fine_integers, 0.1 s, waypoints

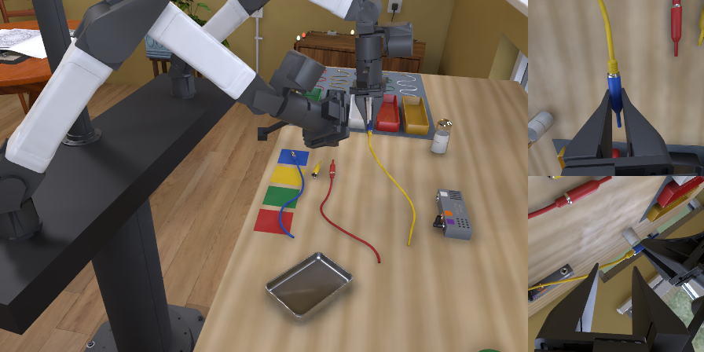R 504 124 111, 64 60 -49, -18 73 66, 37. L 572 224 99, 17 -10 -98, -98 -8 -17, 12. Camera 604 -698 541, -25 80 -55, 95 30 1
50390,12413,11089,1191,22305,9516,3671,57220,22387,9911,-22524,21024,-3040,1190

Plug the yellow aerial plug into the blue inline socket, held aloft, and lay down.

49711,11739,11015,-4639,22832,7207,3671,58400,24651,5348,-22873,21433,-2082,205
